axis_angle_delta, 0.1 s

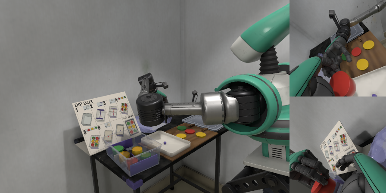R 562 22 961, -17 99 0, 99 17 1, 74, tips 15 2 125, 24 91 126, 6 91 125, -10 40 66, -21 39 59. L 551 86 984, 0 -1 -100, -21 98 -1, 53, tips 15 -14 124, 24 -82 125, 6 -81 125, -10 -43 56, -22 -41 51. Base. Camera -221 845 1341, 74 -62 -24, -65 -76 -5

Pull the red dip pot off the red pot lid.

right position: -0.1 0.5 -0.1; gripper: 7.4; thumb: 0.0 0.0 0.0; index: 0.0 0.0 0.0; middle: 0.0 0.0 0.0; ring: 0.0 0.0 0.0; little: 0.0 -0.1 0.0
left position: 0.0 0.0 0.0; gripper: 3.8; thumb: 0.1 -2.0 -0.3; index: -0.1 1.1 -0.1; middle: 0.0 1.0 -0.2; ring: 0.0 0.1 0.0; little: 0.1 0.1 0.1
base: 0.0 0.0 0.0
